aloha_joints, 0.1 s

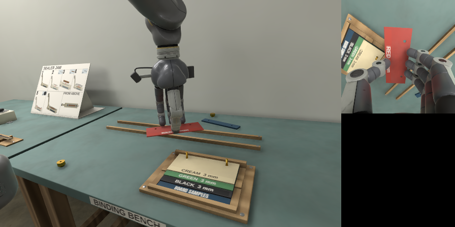R joints 65 22 29 109 -29 61 -71, 438 -325 103, 1 1 -100, 91 41 1, 35, tips 0 -30 176, 30 28 178, 0 28 178, -30 28 178. Torso joints 619. Base. Camera -67 -480 302, 90 29 -31, 28 -96 -8
[1.134, 0.380, 0.500, 1.906, -0.504, 1.062, -1.239, 0.23, 0.000, -0.030, 0.176, 0.030, 0.028, 0.178, 0.000, 0.028, 0.178, -0.030, 0.028, 0.178, 0.619, 0.000, 0.000, 0.000]

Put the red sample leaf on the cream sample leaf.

[1.185, 0.365, 0.417, 1.920, -0.468, 1.041, -1.116, 0.13, 0.000, -0.022, 0.173, 0.030, 0.024, 0.177, 0.000, 0.023, 0.177, -0.030, 0.023, 0.177, 0.619, 0.000, 0.000, 0.000]
